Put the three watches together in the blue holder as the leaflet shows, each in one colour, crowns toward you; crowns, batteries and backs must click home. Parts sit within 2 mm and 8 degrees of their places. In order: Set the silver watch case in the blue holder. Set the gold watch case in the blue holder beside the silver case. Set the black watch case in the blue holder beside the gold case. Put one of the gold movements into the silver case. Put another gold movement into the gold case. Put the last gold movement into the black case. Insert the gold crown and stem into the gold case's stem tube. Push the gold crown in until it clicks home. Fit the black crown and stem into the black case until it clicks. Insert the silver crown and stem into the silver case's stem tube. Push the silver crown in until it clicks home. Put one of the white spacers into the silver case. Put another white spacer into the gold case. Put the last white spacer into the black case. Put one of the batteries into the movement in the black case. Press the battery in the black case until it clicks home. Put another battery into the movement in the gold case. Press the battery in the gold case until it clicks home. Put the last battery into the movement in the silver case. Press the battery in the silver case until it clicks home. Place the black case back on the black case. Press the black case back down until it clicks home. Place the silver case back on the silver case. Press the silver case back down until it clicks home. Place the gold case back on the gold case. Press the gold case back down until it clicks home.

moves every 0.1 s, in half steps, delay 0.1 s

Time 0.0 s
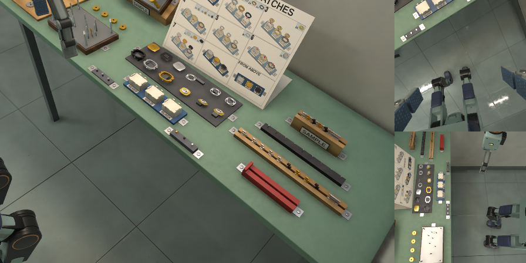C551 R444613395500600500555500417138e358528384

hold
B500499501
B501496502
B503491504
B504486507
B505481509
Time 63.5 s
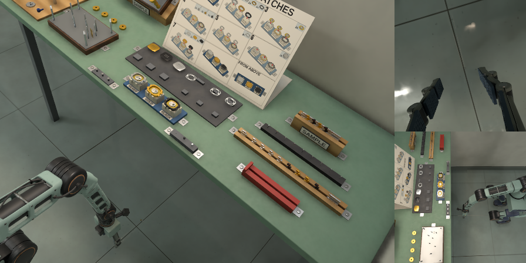C551 R448880399500600500573500432070e431726379

hold
B502500500
B512500500
B527500500
B541500500
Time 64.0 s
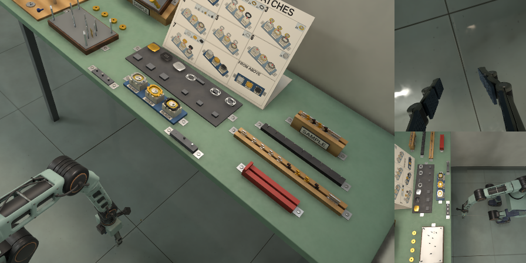C551 R451880401500600501574500432070e433726381

B552500500
B556500501
B557500501
B553500500
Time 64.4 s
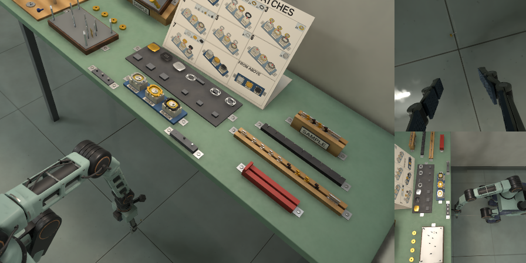C551 R466880417500600501574500432070e447726396

B543500500
B530500500
B515500500
hold
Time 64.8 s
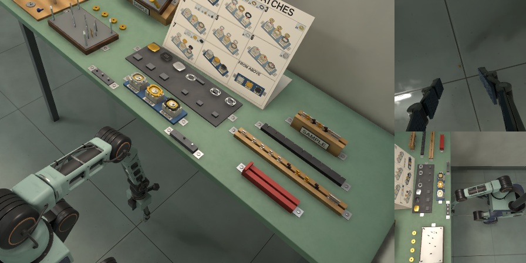C551 R477880430500600500574500432070e460726410

hold
hold
hold
hold
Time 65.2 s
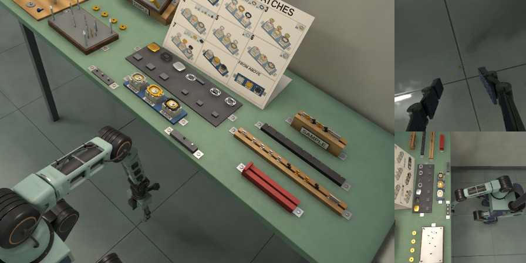C551 R477880430500600500574500432070e460726411

R499506501500518500460
R499514501500536500460
R499522501500552500460
R499524501500562500460
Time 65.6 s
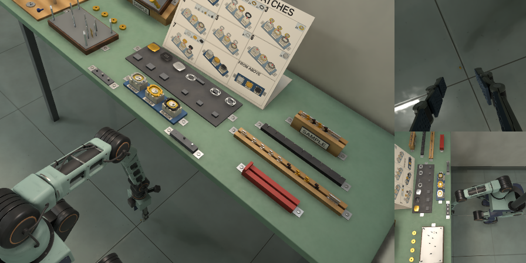C551 R477882430499600500555501417045e458729411

R497524503500566500468
R497526503501566499500
R497526503500566497500
R497526503499564499500
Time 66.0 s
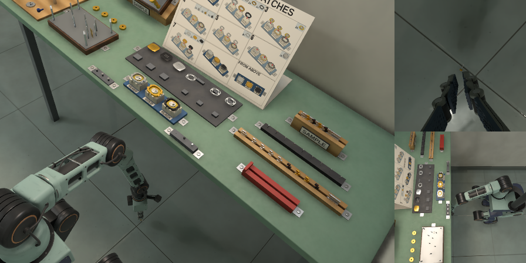C551 R476887431499600500515501401013e455734411

R497524506501566499500
R497524503501564499500
R499520501501554499500
R499516501501540499500
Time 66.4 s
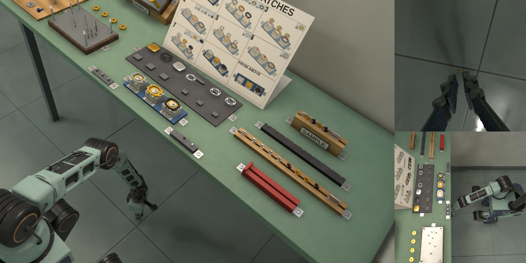C551 R475893431500600500464500407013e448742411

R499510501500526500500
R499506501500514500500
R500502500500506500500
hold
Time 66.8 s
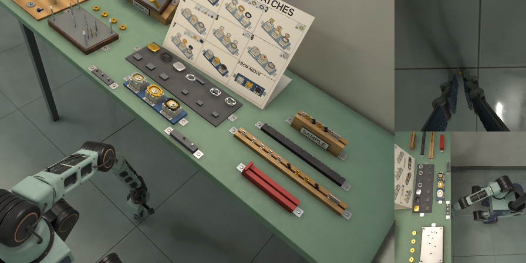C551 R475894432500600500452500412013e446744411

hold
hold
R500502500500498500500
R499506501
R497510500501496499500
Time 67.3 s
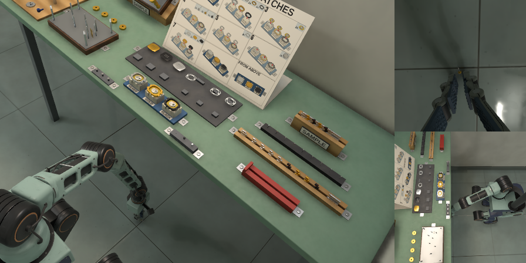C551 R475895432500600500452500412013e446744411

R499510499
R499510499
R500508500
R500506500
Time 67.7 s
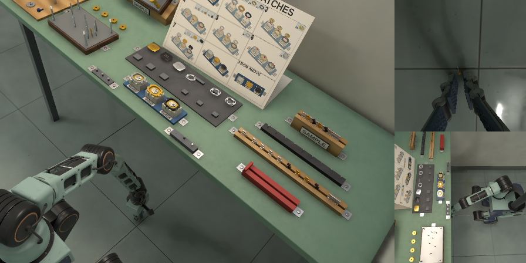C551 R474897432500600501453501412013e446746410

R500504500
R500504500
hold
R500502500
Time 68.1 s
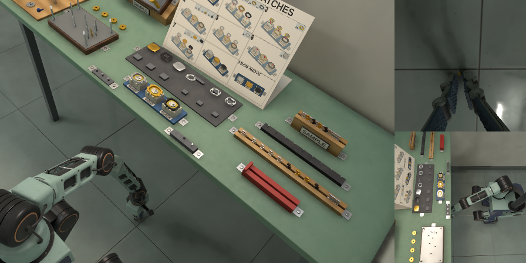C551 R474898432500600501453501412013e446748409

R500504500
hold
R500500500
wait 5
R499500499
R497500497499502501500
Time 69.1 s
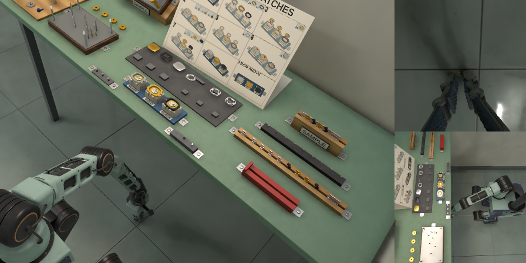C551 R474898432500600501453501412013e445748409

R499502499
hold
hold
R501502499500500500487
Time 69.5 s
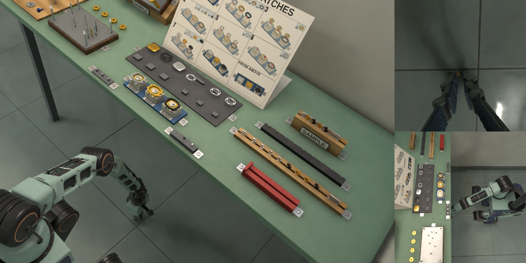C551 R474898431500600500452500412013e445748409

hold
hold
hold
hold
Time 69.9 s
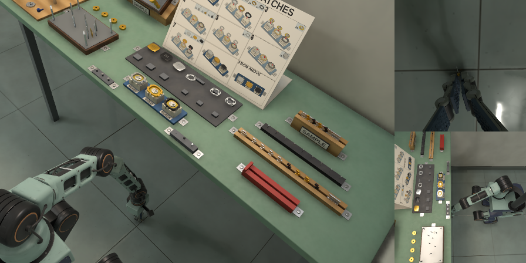C551 R474898431499600500452500412005e445749408

hold
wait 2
R500494500
R500486500
R500480500500496500500
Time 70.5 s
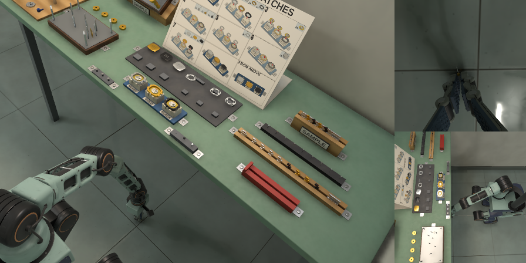C551 R474897431500600500452500412005e446747409

R500480497500488500500
R501478499500470500500
R501478499499456501500
R500478497499448501500
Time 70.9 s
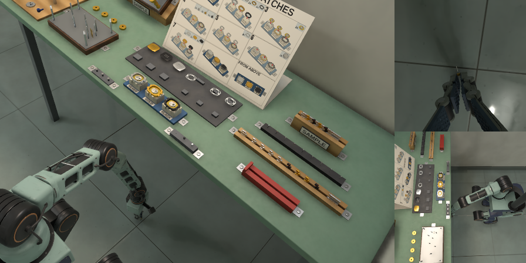C551 R475893431500600501467501406005e448742411

R501478496500446503500
R504480496501446501500
R501482496500448500500
R500482497500448500500
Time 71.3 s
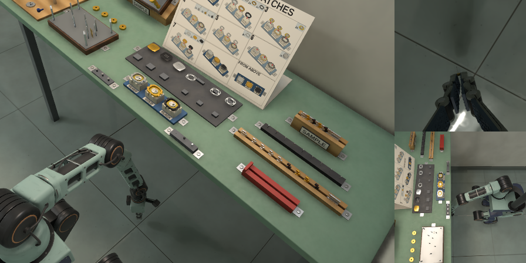C551 R475888430499600501507501400005e454736411

R501482496499446501500
R503482497499446501500
R503482497500446500500
R501480499500448500500
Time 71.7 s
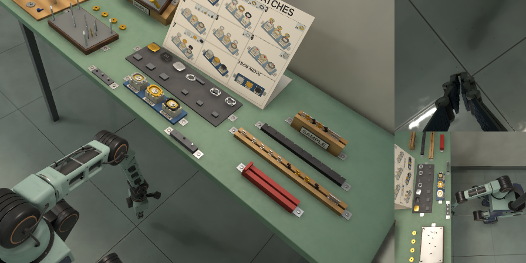C551 R476884429499600501546501411005e457731411

R500482497500450500500
R500486500500464500500
R499492499499480501500
R500496500500490500500
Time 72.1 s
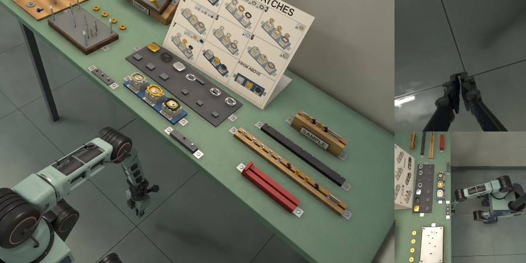C551 R476881429499600500572501431005e460726410

hold
R500500500500500500500
hold
B499500500
B492500500
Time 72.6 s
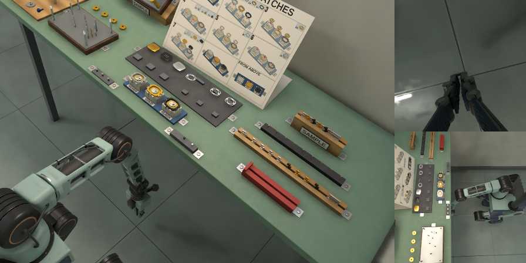C551 R476880429499600501573501432005e460726410

B478500500
B463500500
B451500500
B445500501
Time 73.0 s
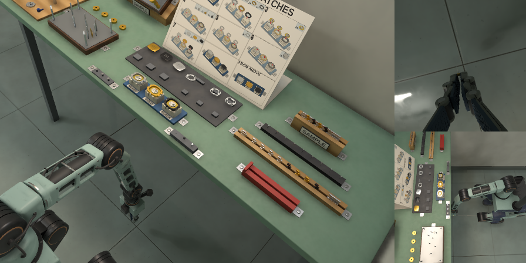C551 R466880419499600500573501432005e451726400

B442500501
B447500500
B454500500
R501500501 B468500500
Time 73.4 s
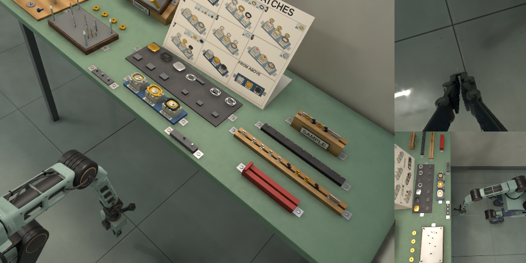C551 R450880402500600501573501432005e435726383

B482500500
hold
hold
hold
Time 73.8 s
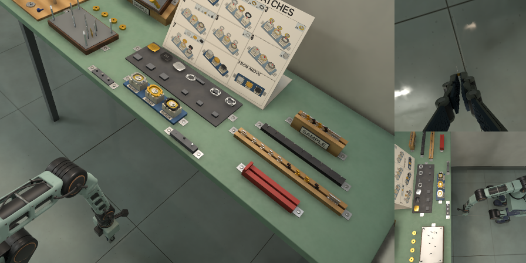C551 R447880398500600501573501432005e432726379

hold
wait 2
R500498500
R500494500e500494500
R500486500e500486500
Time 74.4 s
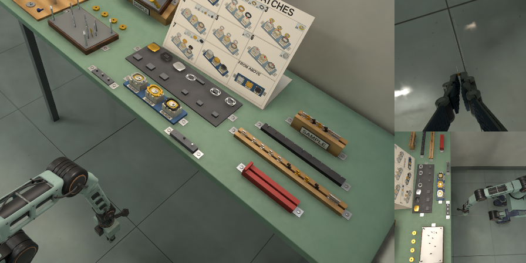C551 R448880398500600501573501432005e432725380

R500478500e500478500
R500472500e500472500
R500464500e500466500
R500458500e500458500
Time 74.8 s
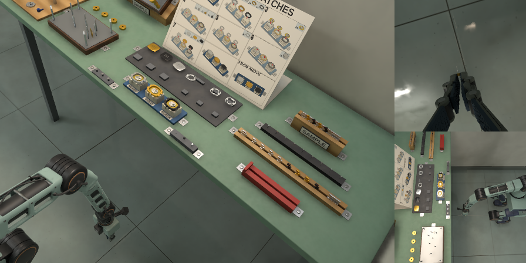C551 R448876398500600501573501432005e432721380

R500452500e501452501
R500452500e501452501
R500456500e500456500
R500458500e500458500
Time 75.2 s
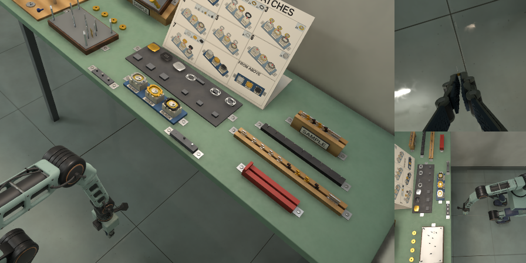C551 R448866398500600501573501432005e432711380

R500460500e500458500
R500462500e500462500
R500462500e500462500
R500462500e500462500
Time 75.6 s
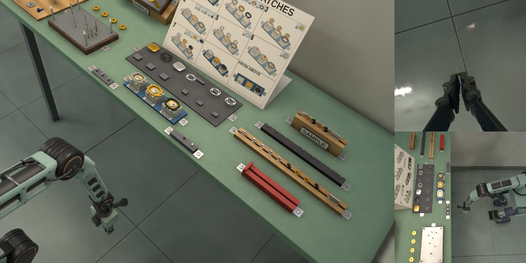C551 R448857398500600501573501432005e432702380

R500462500e500462500
R500464500e500464500
R500464500e500464500
R500462500e500462500
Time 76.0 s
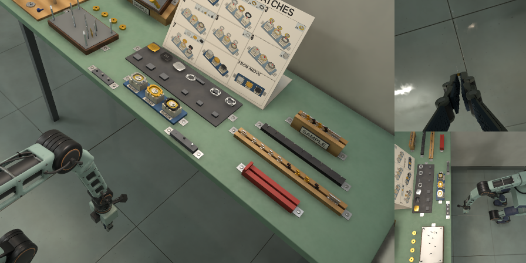C551 R448848398500600501573501432005e433694380

R500460500e500460500
R500462500e499462501
R500466500e499466501
R500468500e500468500
